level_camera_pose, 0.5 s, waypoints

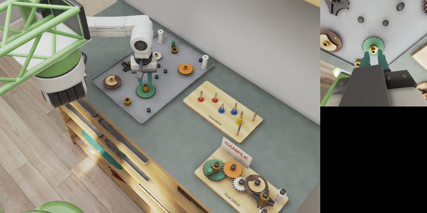R -76 1028 900, 0 100 0, 100 0 6, 26. Base. Camera 1916, -1 80 60, 100 2 0
R481757475500600500600500506026 B500500500

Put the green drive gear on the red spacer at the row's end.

R481764475500600500600500507026
